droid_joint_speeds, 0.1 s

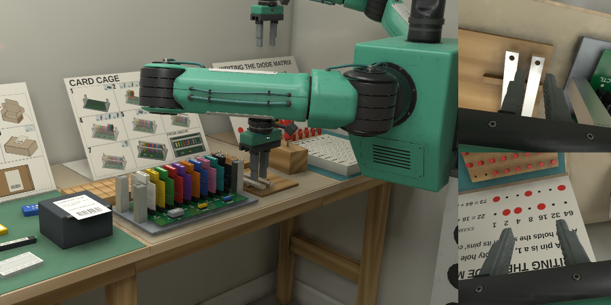R joints 122 41 -112 68 -68 99 -143, 683 -363 347, 0 0 -100, 21 98 0, 50. L joints 91 30 -103 124 -96 79 -96, 422 66 52, 0 0 -100, 19 98 0, 22. Torso joints 569. Base. Camera -333 1298 549, 54 -79 -29, -82 -58 3

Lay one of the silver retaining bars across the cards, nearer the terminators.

[0.00, 0.00, 0.00, 0.00, 0.00, 0.00, 0.00, 0.54, -0.08, 0.00, -0.06, -0.01, -0.12, -0.05, 0.01, 0.80, 0.000, 0.000, 0.000, 0.00]
